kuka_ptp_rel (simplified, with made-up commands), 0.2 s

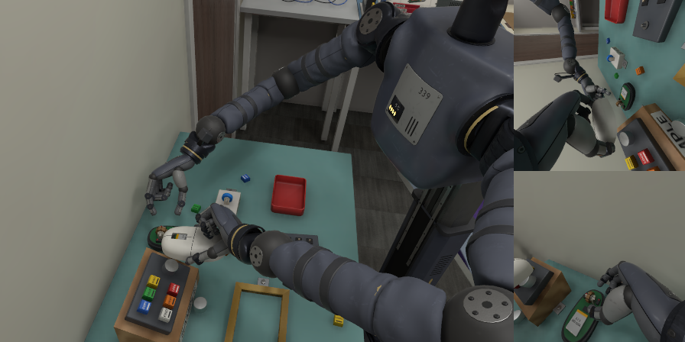R joints 31 37 -46 93 40 -33 63, 609 -99 78, 15 69 -71, 99 -13 8, 24, tips 15 19 124, 15 74 125, 6 43 74, -10 40 66, -21 39 60. L joints 92 45 -120 107 56 -1 -39, 558 65 153, 75 -26 -60, 33 94 0, 45, tips 16 -4 125, 15 -85 125, 6 -45 62, -10 -43 56, -22 -42 51. Torso joints 816. Camera 604 555 797, -23 -70 -68, -97 25 6

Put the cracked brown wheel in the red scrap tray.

R: PTP_REL {A1 -2.92, A2 -5.49, A3 4.18, A4 -0.89, A5 -8.37, A6 -2.89, A7 7.49}
R: GRIP(24.1)
L: PTP_REL {A1 -0.07, A2 0.04, A3 0.12, A4 0.06, A5 -0.03, A6 -0.10, A7 -0.02}
L: GRIP(30.1)
